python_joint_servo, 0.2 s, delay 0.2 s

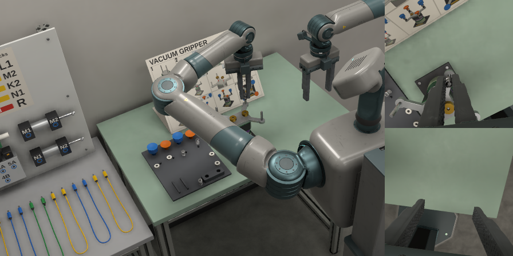R joints 118 32 -96 124 -66 85 -95, 445 -101 179, 0 0 -100, 9 -100 0, 84. L joints 103 30 -87 102 103 -97 -124, 576 117 161, 0 0 -100, -29 -96 0, 13. Torso joints 617. Base. Camera -773 725 1355, 71 -21 -67, -37 -92 -11
right.servo_j([2.052, 0.557, -1.670, 2.162, -1.145, 1.478, -1.662])
right.gripper.move(0.084)
left.servo_j([1.800, 0.526, -1.511, 1.789, 1.798, -1.699, -2.157])
left.gripper.move(0.013)
torso.move(0.617)
base.move(0.000, 0.000, 0.000)

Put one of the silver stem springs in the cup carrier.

left.servo_j([1.770, 0.532, -1.521, 1.806, 1.767, -1.677, -2.151])
left.gripper.move(0.000)
